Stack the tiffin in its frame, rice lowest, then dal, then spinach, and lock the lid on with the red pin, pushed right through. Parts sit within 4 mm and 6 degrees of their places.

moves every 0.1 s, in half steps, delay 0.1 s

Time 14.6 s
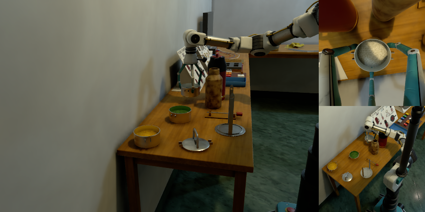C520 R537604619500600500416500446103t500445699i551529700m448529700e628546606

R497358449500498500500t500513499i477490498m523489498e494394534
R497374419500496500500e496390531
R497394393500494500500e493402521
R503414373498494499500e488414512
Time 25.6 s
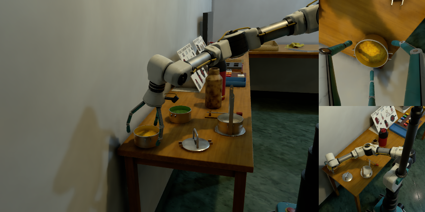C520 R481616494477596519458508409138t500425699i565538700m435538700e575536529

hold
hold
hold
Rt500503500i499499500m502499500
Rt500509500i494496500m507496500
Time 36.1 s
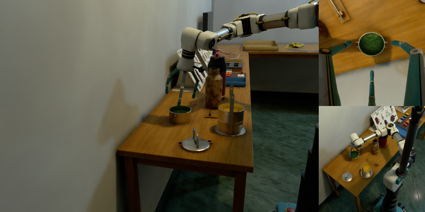C520 R517598552482597513410489459138t500424700i565538700m435538700e604522599

R501514498497500497500
R501532498495500491500
R498554499491500485500
R498566499489500485500
R498570499489500485500
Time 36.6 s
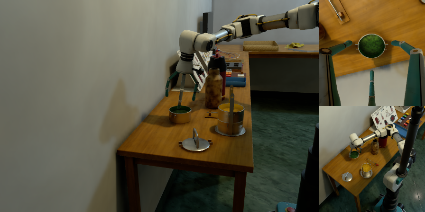C520 R517603552486598510409491459138t500424700i565538700m435538700e603524597

R500568500490500487500
R500556500e493522486
R501544498e497516492
R502526496
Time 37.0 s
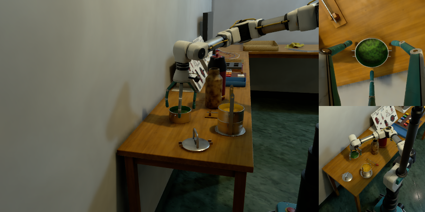C520 R518615552494600505409497459138t500424700i565538700m435538700e601529594

hold
R501500498
hold
hold
Rt500505500i496498500m504497500
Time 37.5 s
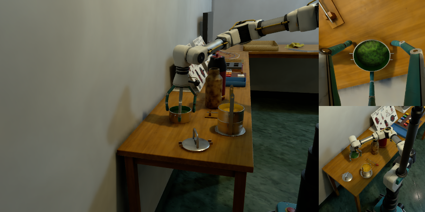C520 R518619552494600504409497459138t500424700i565538700m435538700e601530594

Rt500511500i491495500m509495500
Rt500512500i491494500m510494500
Rt500512500i491494500m510494500
Rt500501500i499500500m501500500
Rt500511500i486492500m514492500
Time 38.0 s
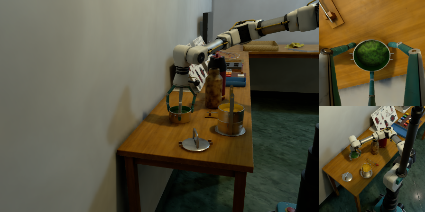C520 R518618552494600504409496459110t500439700i553530700m447531700e601530594

Rt500528498i465480496m535480496
Rt500544492i448470487m553469487
R501486498t500544492i447470486m554468486
R502468496t500539494i452472488m549469488
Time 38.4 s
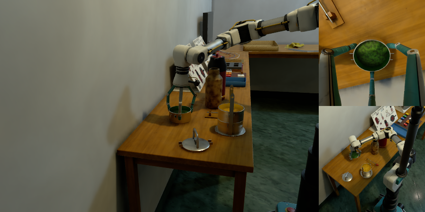C520 R518619552494600504409496459103t500443699i550529700m449531700e601530594

R506438490t500531497i459475492m542471492
R519408475500498500500t500526498i465478494m536475494
R534388460500494500500t500523498i469481495m532477495
R549380445500488500500t500523498i470482496m530479496e508446518
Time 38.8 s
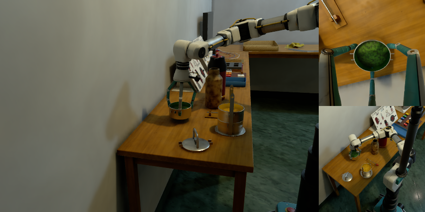C520 R518611551494600504409496459103t500443699i550529700m449531700e601527595

R561382432500484500500i471483496e506446516
R567386422501480498500m530480496e501448509
R573392418501478498500t500523499m531479496e501456507
R576398417501476498500e498456504
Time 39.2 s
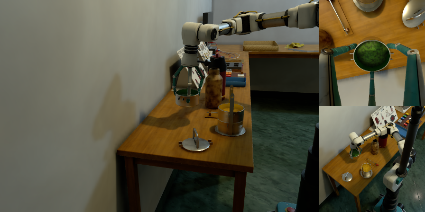C520 R527592541493600504412496452104t500443699i550529700m449531700e602518598

R584404418501476498500e497456501
R591408421501476498500e499456502
R604418427499476497500t500525498i469483496m533478495e506458507
R616430436499476497500
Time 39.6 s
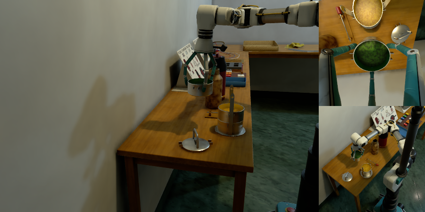C520 R541576528493600503420496440104t500442699i550529700m449530700e602510598

R622448451499478497500
R618464467501480498500
R601482481501484498500m532479496
R576492490501488498500
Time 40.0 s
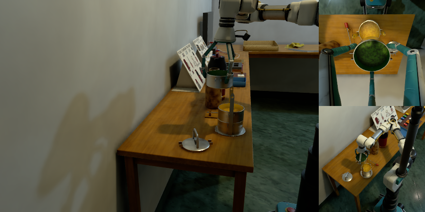C520 R561566519492600502428496430104t500442699i549529700m449530700e604505600

R550496495499492497500
hold
hold
hold
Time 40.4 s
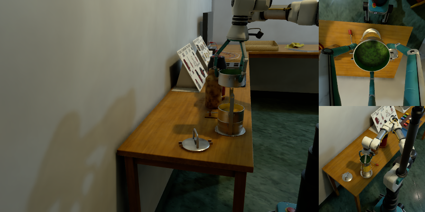C520 R571566519493600502433496426104t500442699i549529700m449530700e607505602

hold
hold
hold
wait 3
R503508499
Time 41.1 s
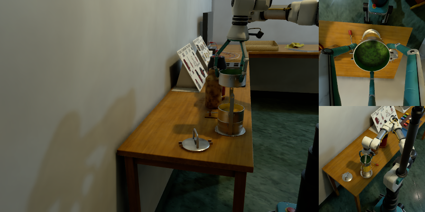C520 R571566518493600502433497426104t500442699i549529700m449530700e607505602

R504524500
R506544500
R505560498
R503580497
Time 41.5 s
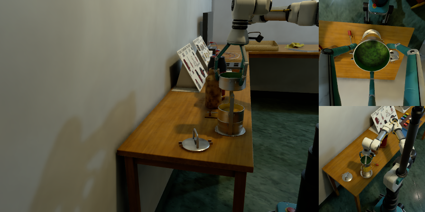C520 R571571519493600502433497426104t500442699i549529700m449530700e607507603

R502592496i470483496m531479495e514558508
R502590496e513554505
R503578497e512544503
R503558497
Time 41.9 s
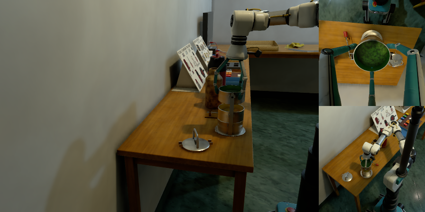C520 R571587519494600502433497426104t500442699i549530700m448530700e608518603

R502538496
R502518496
Rt499524499i471483496m530479496
hold
